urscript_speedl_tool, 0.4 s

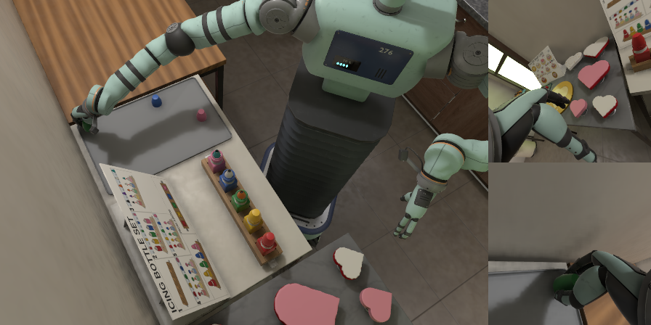R -447 1101 658, 0 100 0, -95 0 32, 25, tips 13 20 104, 17 58 105, 3 58 105. L 458 892 298, 0 100 0, 31 0 95, 81, tips 13 10 103, 18 -89 104, 3 -90 105. Base. Camera 1137, 6 90 44, 100 -7 0

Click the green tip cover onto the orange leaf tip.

speedl(in_tool([0.027, -0.162, -0.075, 0.00, 0.00, -0.46]), a=5) # right
rq_move(222) # right
set_thumb([0.000, 0.000, 0.000]) # right
set_index([0.000, 0.000, 0.000]) # right
set_middle([0.000, 0.000, 0.000]) # right
speedl(in_tool([0.000, 0.001, 0.000, 0.00, 0.00, 0.00]), a=5) # left
rq_move(0) # left
set_thumb([0.000, 0.000, 0.000]) # left
set_index([0.000, 0.000, 0.000]) # left
set_middle([0.000, 0.000, 0.000]) # left
set_base([0.000, 0.000, 0.000])
